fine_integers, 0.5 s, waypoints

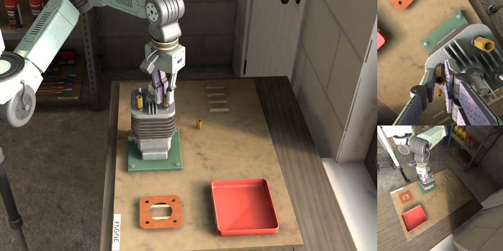R 626 4 235, 0 -1 -100, -78 62 -1, 12. Base. Camera 594 -1036 1005, 7 76 -64, 100 -7 2
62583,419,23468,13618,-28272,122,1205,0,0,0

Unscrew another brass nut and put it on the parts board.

62526,519,23577,26680,-16386,17,34,-2,6,4
